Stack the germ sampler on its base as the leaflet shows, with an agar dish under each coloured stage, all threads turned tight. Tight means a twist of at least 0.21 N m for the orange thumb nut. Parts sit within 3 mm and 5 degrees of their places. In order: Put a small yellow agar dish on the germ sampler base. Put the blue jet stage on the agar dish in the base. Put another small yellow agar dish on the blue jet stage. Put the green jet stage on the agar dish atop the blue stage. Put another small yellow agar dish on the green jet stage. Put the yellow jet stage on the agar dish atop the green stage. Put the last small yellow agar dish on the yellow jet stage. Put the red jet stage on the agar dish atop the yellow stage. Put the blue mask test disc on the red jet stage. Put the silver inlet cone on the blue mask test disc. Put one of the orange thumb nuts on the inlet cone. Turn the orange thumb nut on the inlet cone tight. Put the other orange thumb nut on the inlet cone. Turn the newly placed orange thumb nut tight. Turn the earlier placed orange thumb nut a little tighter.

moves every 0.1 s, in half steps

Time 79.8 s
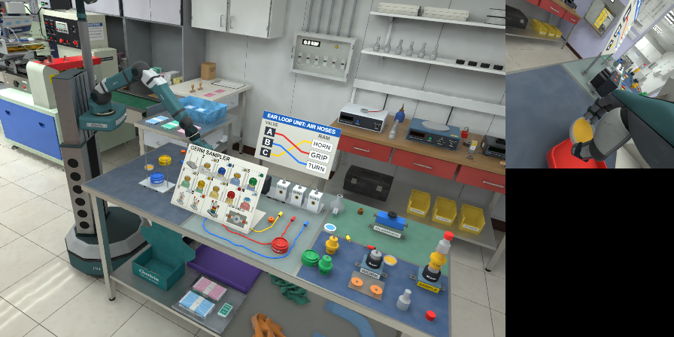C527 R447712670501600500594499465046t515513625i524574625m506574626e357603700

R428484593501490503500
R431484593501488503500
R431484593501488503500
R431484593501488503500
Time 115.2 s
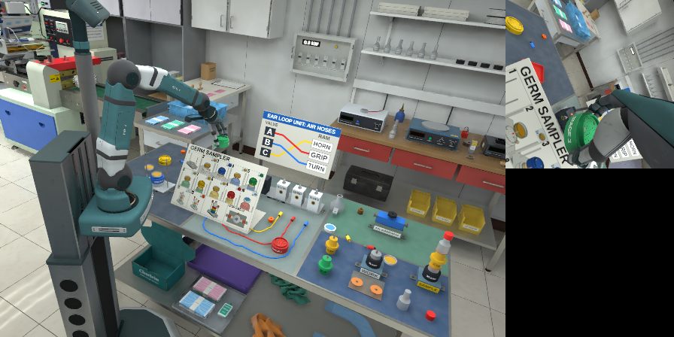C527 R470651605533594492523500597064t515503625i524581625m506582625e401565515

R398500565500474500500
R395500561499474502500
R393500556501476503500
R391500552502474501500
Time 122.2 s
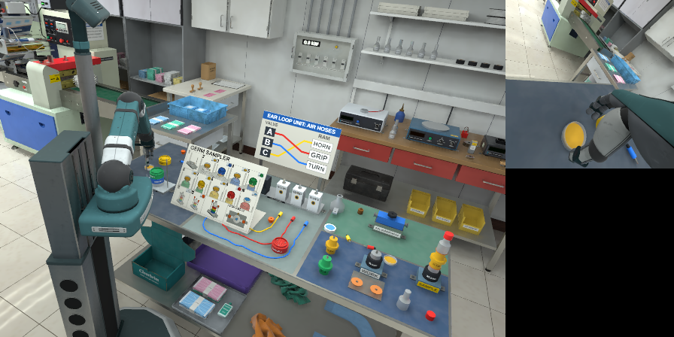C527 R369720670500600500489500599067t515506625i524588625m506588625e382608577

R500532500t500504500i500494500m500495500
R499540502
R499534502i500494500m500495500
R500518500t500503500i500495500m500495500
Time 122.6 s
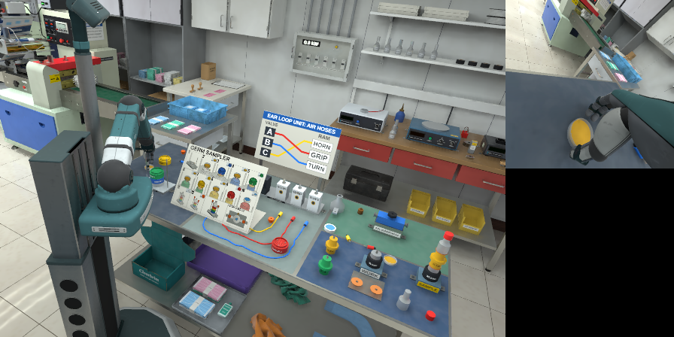C527 R369727671500600500489500599058t515509625i524582625m506583625e382613579

Rt500503500i500495500m500495500
Rt500503500i500495500m500495500
R500500500t500504500i500495500m500495500
Rt500504500i500495500m500495500
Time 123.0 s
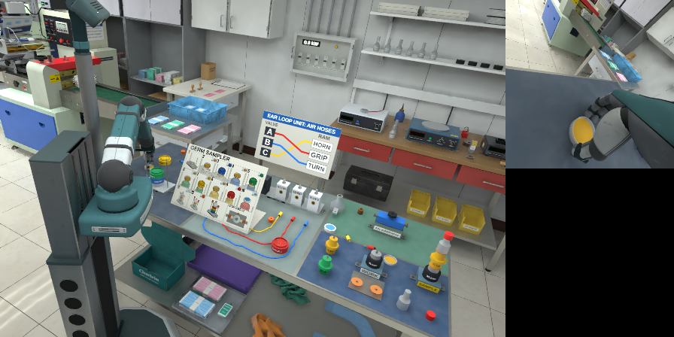C527 R369728671500600500489500599049t515513625i524576625m506576625e382613580

Rt500499500i500501500m500495500
Rt500503500i500499500m500499500
Rt500509499i499497500m500498499
Rt501515498i499494499m500496498
Ri499494499m500495498
Rt501514498i499492499m500492498
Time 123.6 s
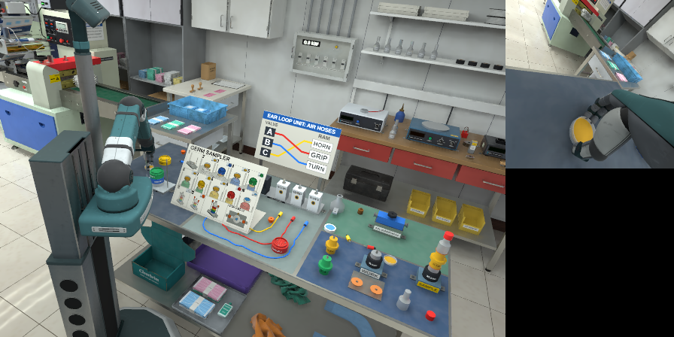C527 R369728671500600500489500599046t515515624i524575625m506575625e382614580

hold
R503494499500502500500
R508470497
R515442497500504500500
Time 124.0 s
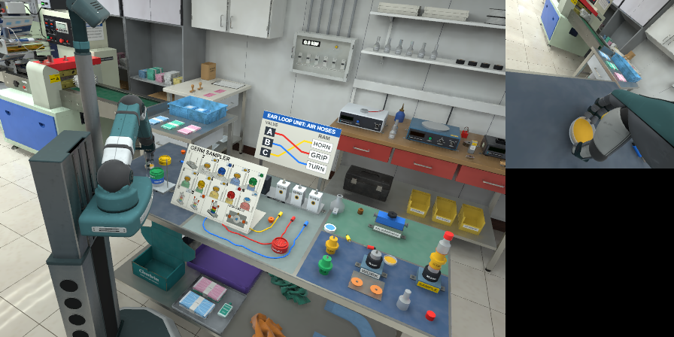C527 R370724671500600500490500599046t515514624i524575625m506574625e383612579

R526416493500504500500
R537402490500506500500
R542402474500508500500
R544416453500508500500
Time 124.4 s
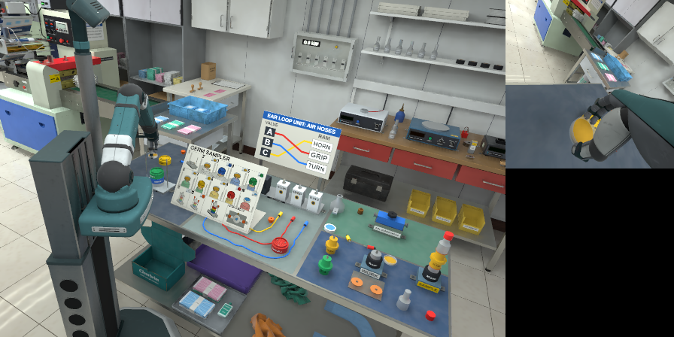C527 R377705667500600501495499600046t515514624i524575625m506574625e386598571

R544442426498508499500
R541470406498506499500
R536490393498506499500
R534500389498506499500
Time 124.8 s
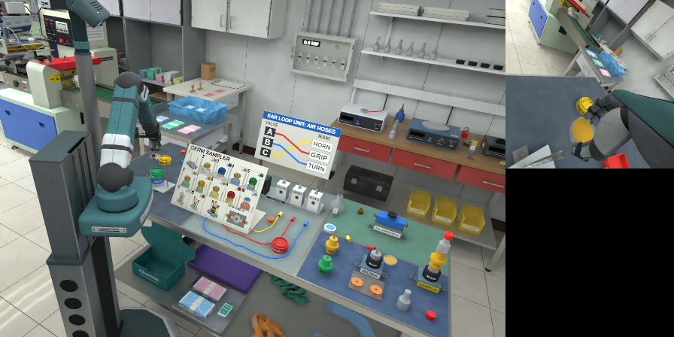C527 R385699647500600501499499600046t515514624i524575625m506574625e390584558

R534502389498506499500
R533504396497508501500
R525512421
R516522450498504499500
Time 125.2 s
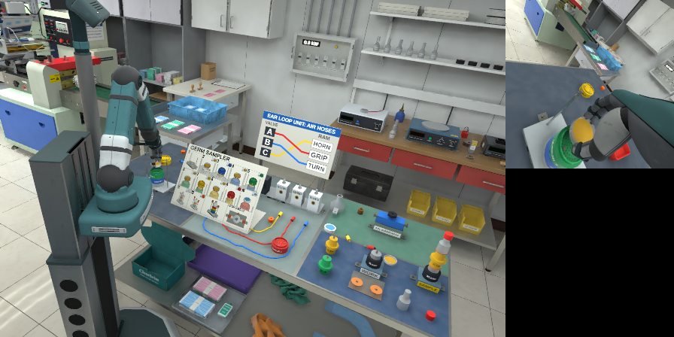C527 R390700629499600501504499600046t515514624i524575625m506574625e392577548

R510518476
hold
R501500498
hold
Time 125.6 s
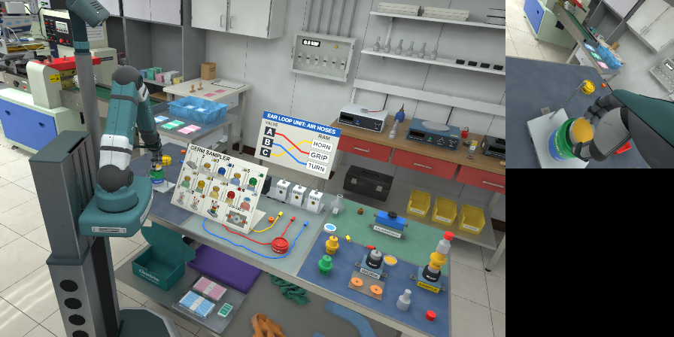C527 R391702627500600500504500600046t515514624i524575625m506574625e392577548

R500502500
R500510500
R500518500498500499500
R500520500
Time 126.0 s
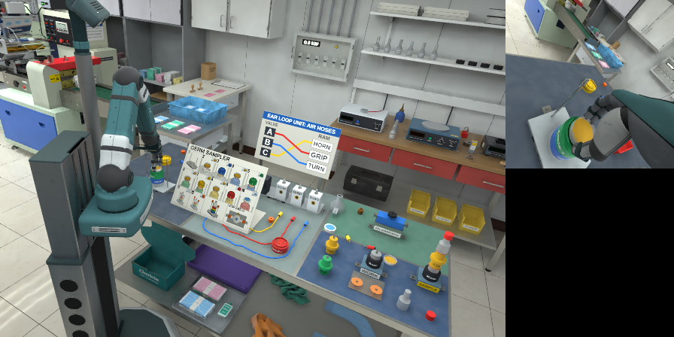C527 R391705627500600499504501600046t515514624i524575625m506574625e392578549

R500516500
R499508497
R499504497500500500500
hold
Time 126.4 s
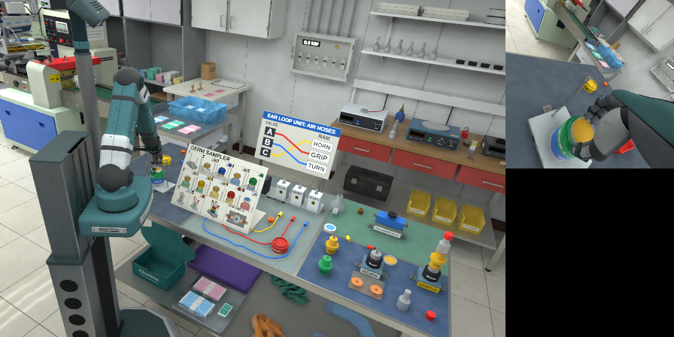C527 R391706627500600500504500600046t515514624i524574625m506574624e392578551

hold
R499504497t500511499i500495499m500496500
Rt500504500i500498500m500498500
Rt500499500i500501500m500501500
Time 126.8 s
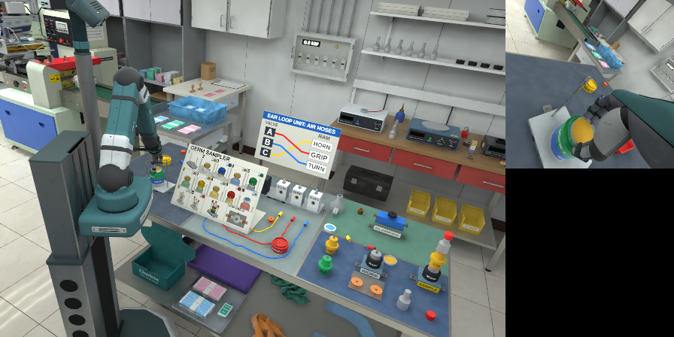C527 R391706627500600500504500600047t515513625i524575626m506574625e392578551

Rt500497500i500503500m500503500
Rt500495500i500505500m500505500
Rt500490500i500513500m500515501
Rt500494500i500511500m500517501
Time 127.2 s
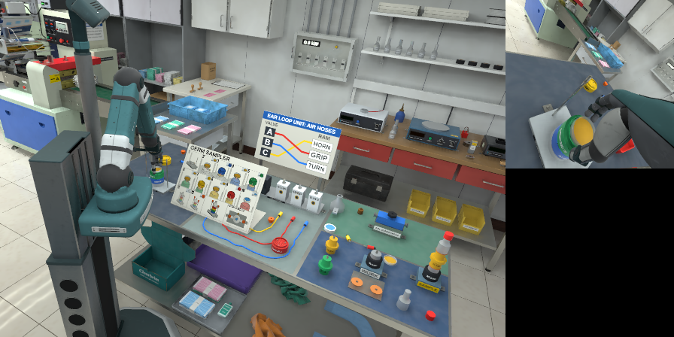C527 R391706626500600500504500600065t515505625i524584626m506584625e392579551

Rt500498500i500506500m500510501
Rm500501500
Rt500501500
Rt500501500m500498500
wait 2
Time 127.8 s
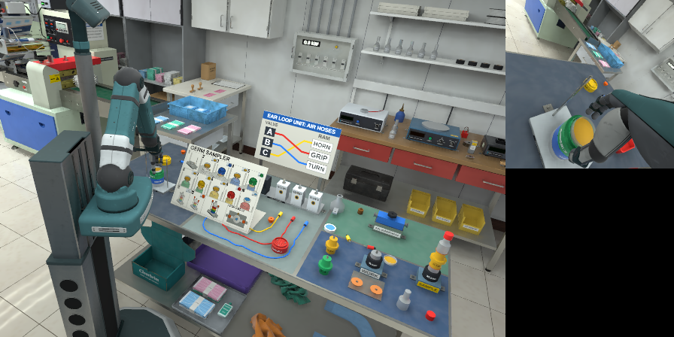C527 R391706626500600499504501600068t515505625i524588626m506588625e392579551

R500470500t500491500i500510500m500509500
R501444507
R498448539500498500500
R494472578
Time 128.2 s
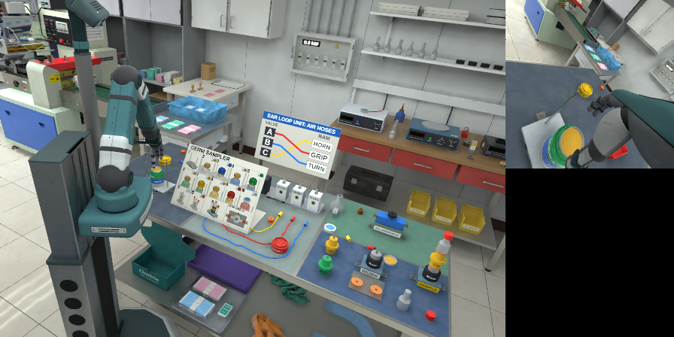C527 R391697632500600500503500600086t515497624i524597626m506597625e392576547

R492496604500498500500
R491506610
R492510608503498499500
R491512610503498499500
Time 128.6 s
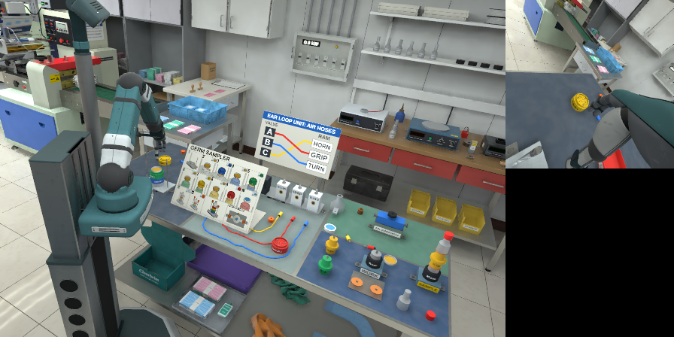C527 R389698654500600499502501600086t515496624i524597626m506597625e392585559

R490514612
R490514612502498501500
R491512610503498499500
R490516607503498499500
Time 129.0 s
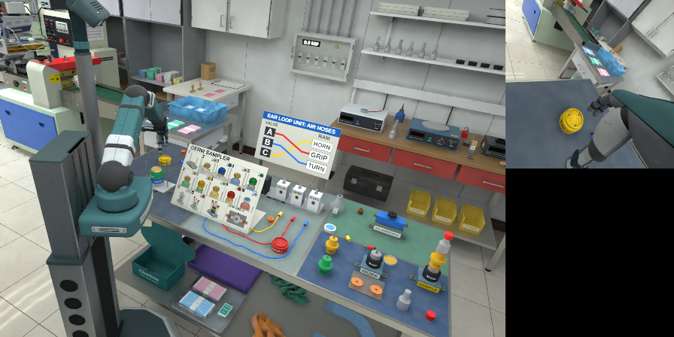C527 R387701677500600499500501600086t515496624i524597626m506597625e391600572

R491532597
R494550578
R497560546
R500556518
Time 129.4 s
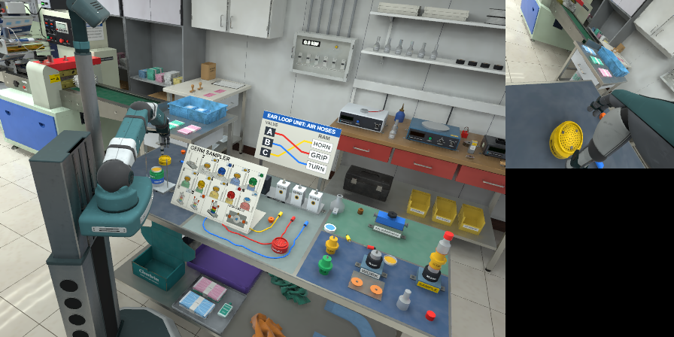C527 R386711691500600499500501600086t515496624i524597626m506597625e390619582

R501536503503500499500
hold
hold
hold
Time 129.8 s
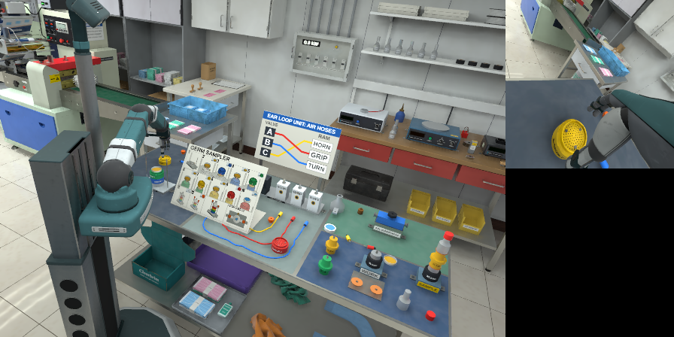C527 R386714691500600500500500600086t515496624i524597626m506597625e390622583

R498516499
R498532499
R500544500500500500500
R499542502t500504500i500496500m500495500
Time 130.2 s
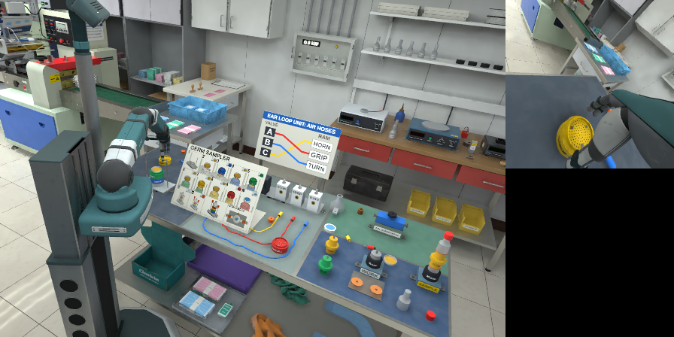C527 R386721691500600500500500600086t515496625i524597626m506597625e390625584

R500540500
R500532500t500504500i500497500m500495500
R500520500t500504500i500497500m500495500
Rt500504500i500497500m500495500
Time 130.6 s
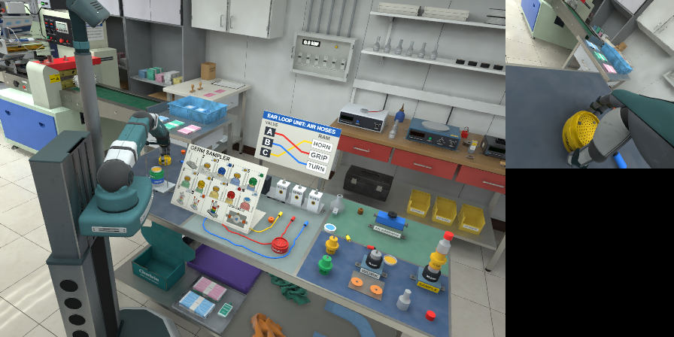C527 R386727691500600500500500600074t515502625i524592626m506590625e390630586

Rt500504500i500497500m500495500
Rt500499500i500497500m500495500
Ri500497500m500495500
Ri500497500m500495500
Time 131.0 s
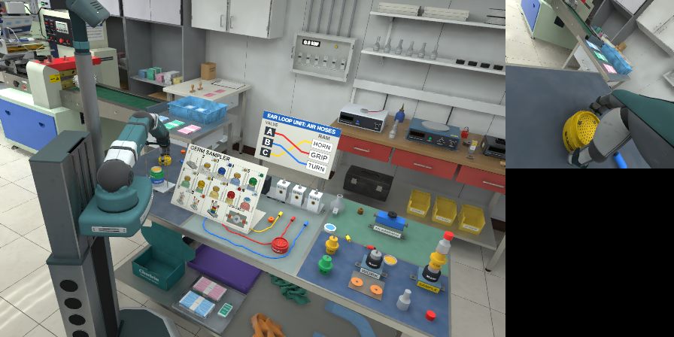C527 R386727691500600500500500600070t515502625i524588626m506584625e390630586

Ri500497500m500501500
Ri500497500
Ri500497500
Ri500496500
Ri500496500
Ri500501500
Rt500507501i500498500m500496500
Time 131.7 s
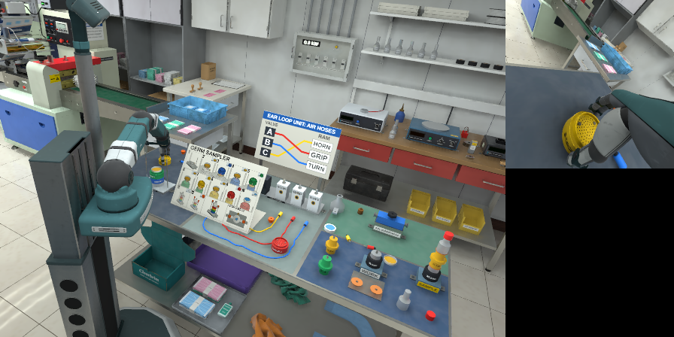C527 R386727691500600500500500600069t515501625i524583626m506586625e390630586

Rt501515500i499494499m500493499
R499496497t501521499i499491499m500490498
R502478483t501519499i499491499
R503458463t500520499i499488499m500490499
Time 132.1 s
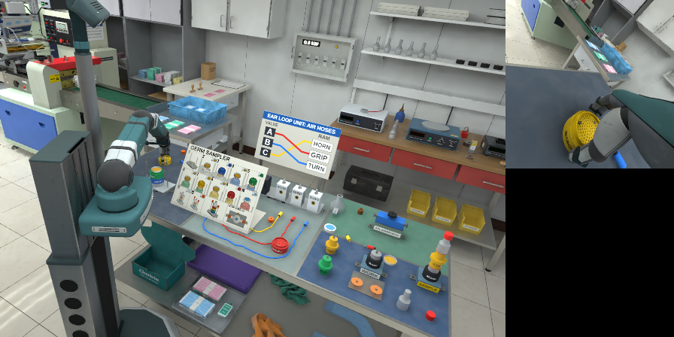C527 R386725690500600500500500600064t515505625i524583625m506583625e390628585

R506444436
R509442412500502500500
R510442402m500490498
R509444399
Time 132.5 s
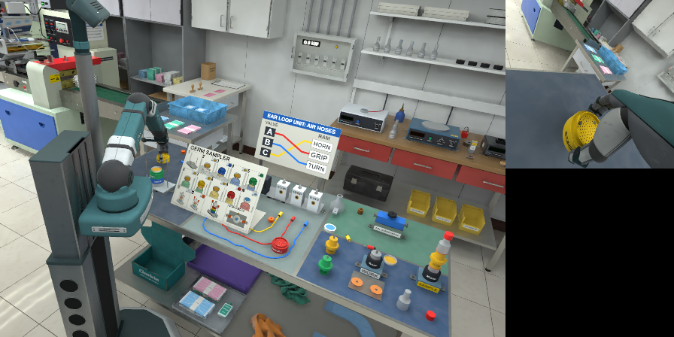C527 R388714674500600501501499600063t515505625i524583625m506583625e391606576

R506444400
R508446401497502501500
R508444401
R509444399497502501500
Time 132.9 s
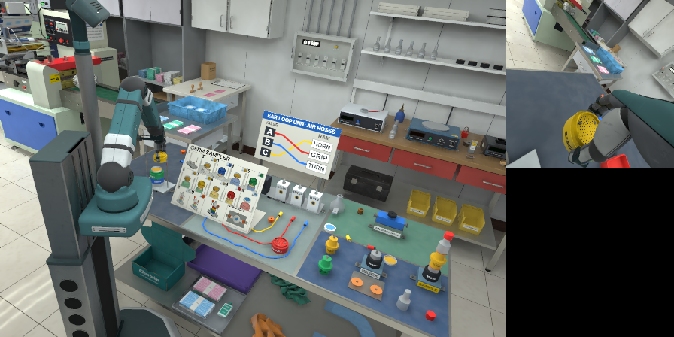C527 R389703654500600501502499600063t515505625i524583625m506583625e391588562

R508444401
R510448402497502501500
R509464408
R507488420497502501500
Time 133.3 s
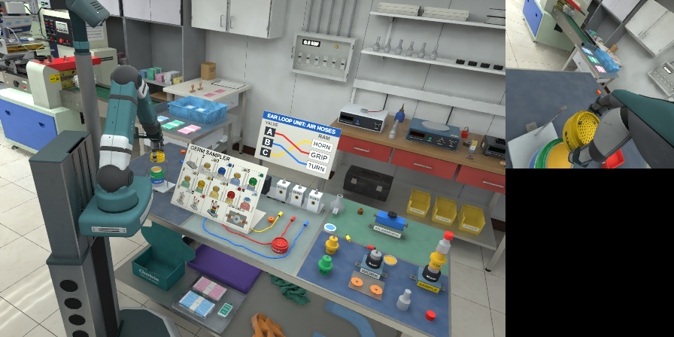C527 R391693634500600501503499600063t515505625i524583625m506583625e392575545

R505522451
R502542483
R501534498
R500514500
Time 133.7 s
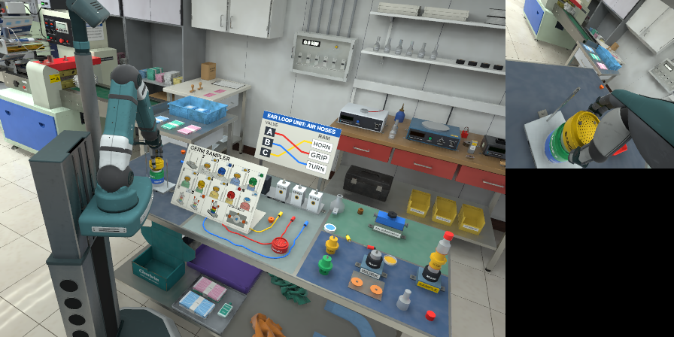C527 R392699628500600500504500600063t515505625i524583625m506583625e392575545

hold
hold
R500508500498500499500
R500518496
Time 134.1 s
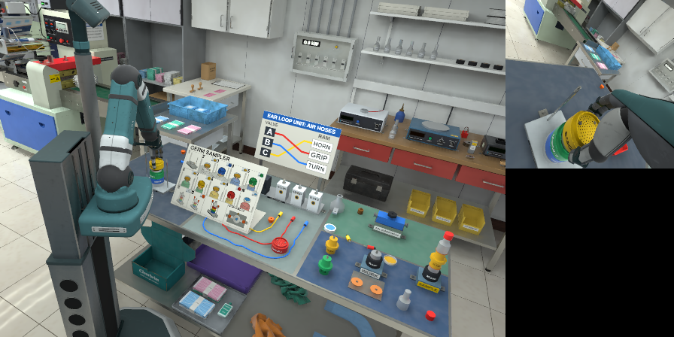C527 R392699627500600500504500600063t515505625i524583625m506583625e392576546

R500524496
R499522497
R500520500
R498518499
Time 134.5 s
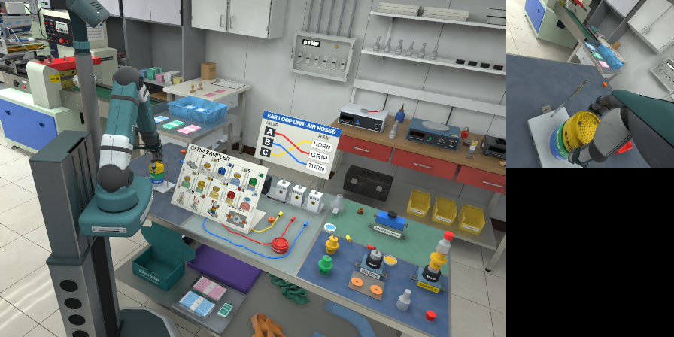C527 R391704627500600500504500600063t515505625i524583625m506583625e392578550

R499510497
hold
R501500498
R500500500500500500500
R500500500t501515500i499492500m500493499
Rt500505500i500497500m500498500
Rt500499500i500501500m500501500
R500498500t500497500i500503500m500503500
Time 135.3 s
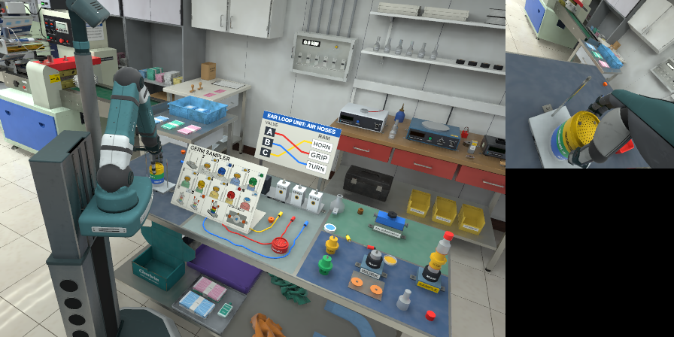C527 R391706627500600500504500600066t515503625i524584625m506584625e392578551

Rt500496500i500505500m500505500
Rt500490500i500515500m500515500
Rt500493500i500512500m500512500
Rt500499500m500507500
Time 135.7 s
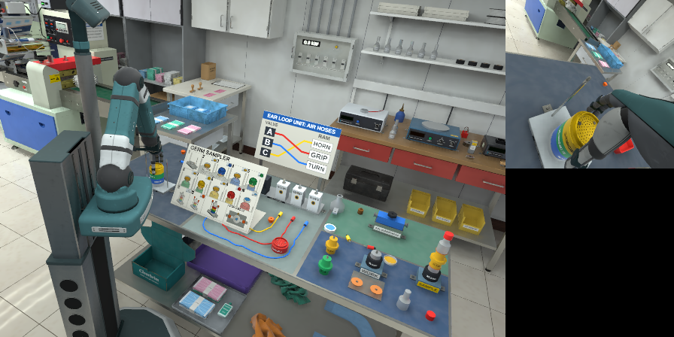C527 R391705627500600500504500600088t515494625i524597626m506596625e392578550

R500496500t500505500i500495500m500495500
R501470498t500510500i500490500m500495500
R503440499t500509500i500496500m500495500
R517414497500504500500t500502500i500497500m500495500
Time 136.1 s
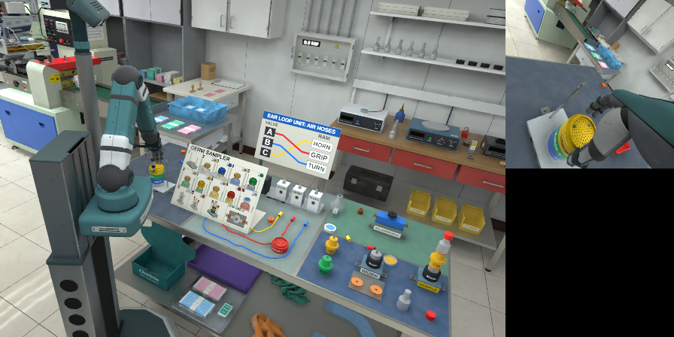C527 R392699627500600500504500600073t515503625i524590626m506592625e392575546

R535406498500508500500t500502500i500498500
R565422495498514499500t500501500i499500500m500499500
R593444493497520501500t500508500i499497500m500498500
R607458489497524501500t500499500i500501500m500499500
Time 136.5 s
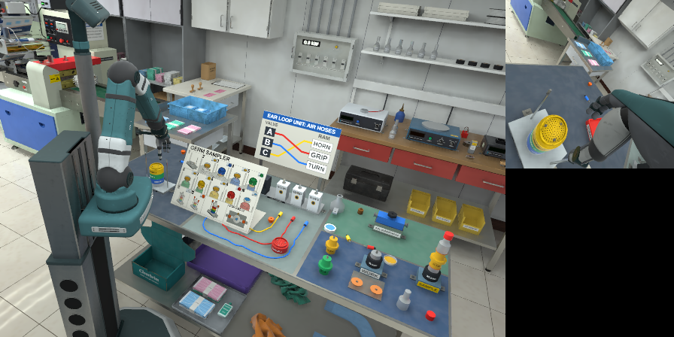C527 R403684626500600499513501599068t515506625i523589626m506589625e395570534

R609460484497526501500t500506500i500496500m500494499
R610460477498526499500t500497500i500501500m501500500
R613460472498524499500t500505500i500498500m500498500
R611462467498524499500t500498499i500501499m500503500
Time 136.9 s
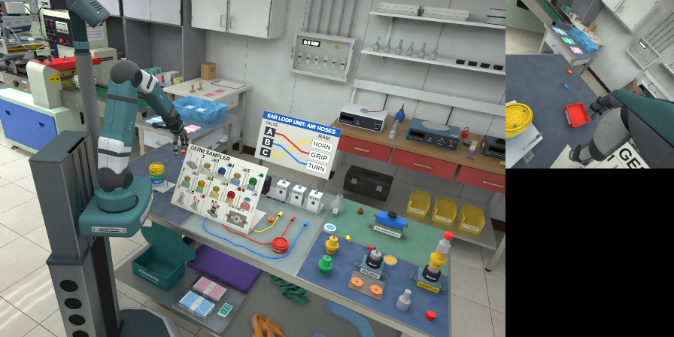C527 R425675622499600498531502595064t515508625i524588626m507586625e399568528

R611462462498524499500t500498499m500502500
R608462456498526499500i500501500
R605460452497526501500
R603460447497526501500
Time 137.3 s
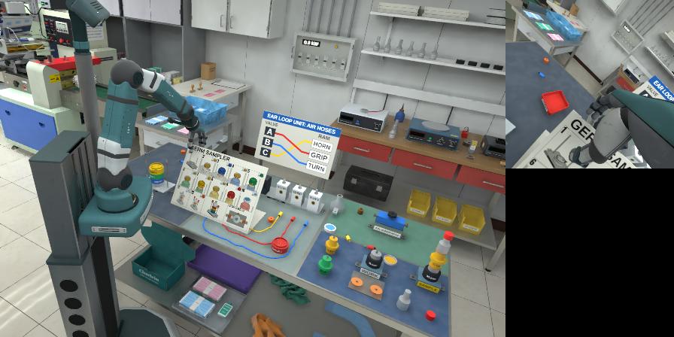C527 R446667614498600497548503588067t515506624i524588625m507588625e401566522

R602462444498524499500
R601462439498524499500
R596462434497524501500
R593462428497526501500
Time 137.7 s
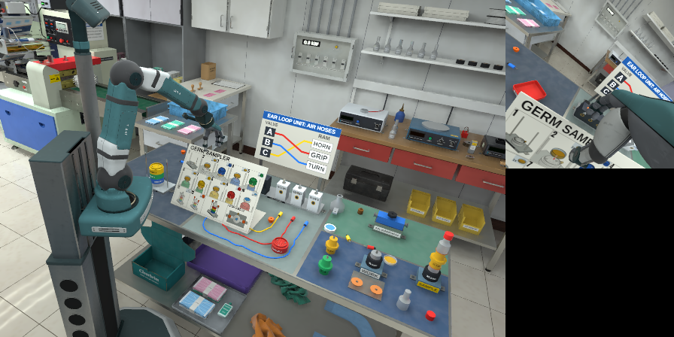C527 R465659603497600496562505578067t515506624i524588625m507588625e402566517

R591464423497526501500
R588470419497526501500
R587474416498524499500
R585482413498526499500
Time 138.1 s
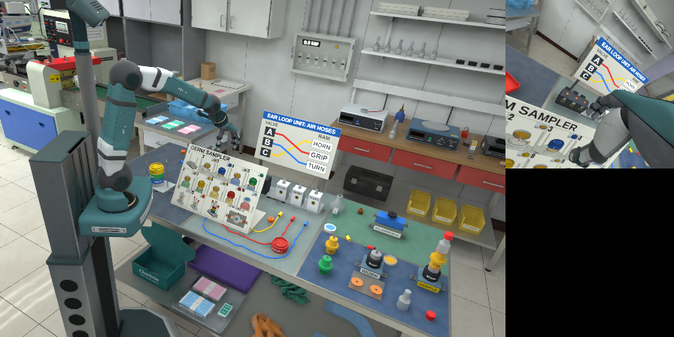C527 R482652588495600496576506565067t515506624i524588625m507588625e403565514

R586488411497526501500
R585494408497526501500
R585500408497526501500
R585502408497524501500
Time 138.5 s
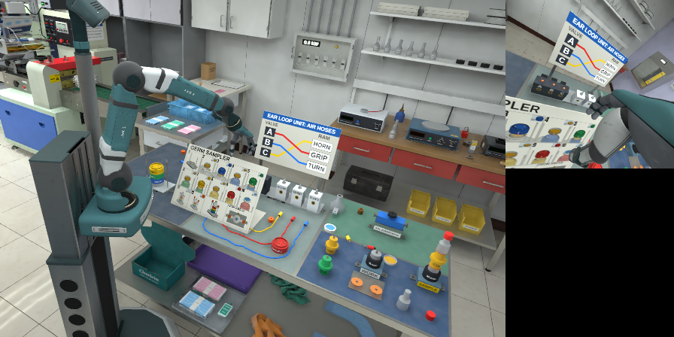C527 R498650570493600497586508550067t515506624i524588626m507588625e407566512

R585502408497524501500
R583502408499524502500
R583502408499524502500
R583502408499522502500
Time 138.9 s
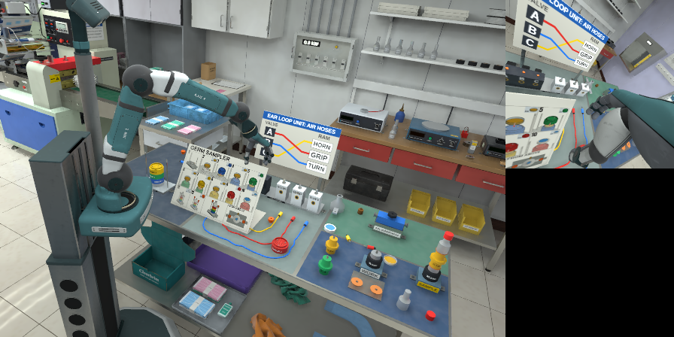C527 R515650553491600497593510534067t515506624i524588626m507588625e415568512

R583502408497522501500
R583502408500520500500
R581504407500520500500
R580508408500520500500
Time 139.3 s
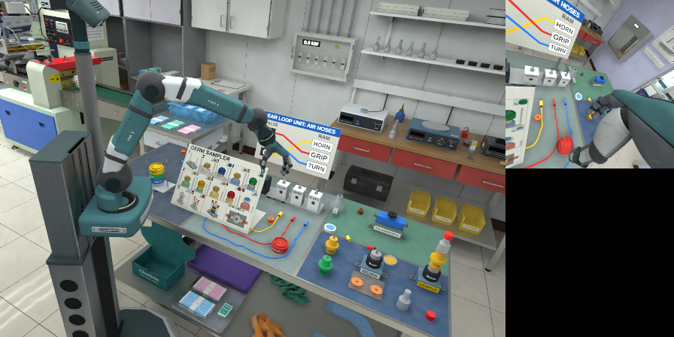C527 R531650535489599498597511520067t515506624i524588626m507588625e426571510

R576520413499518502500
R563550429499512502500
R544582448500508500500
R523604472
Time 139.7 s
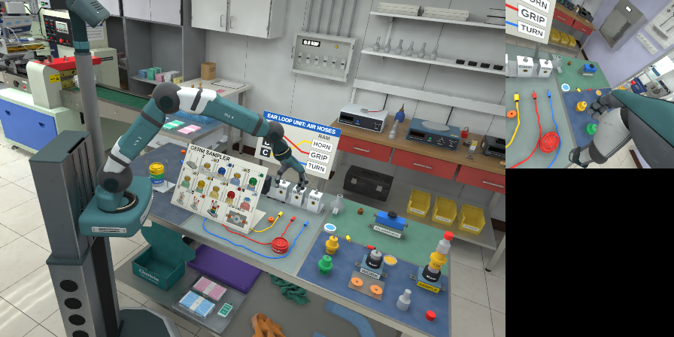C527 R544660522487599499599513510067t515506624i524588626m507588625e438578507

R508610488499502497500
R502596496
R501570498
R498538499500500500500
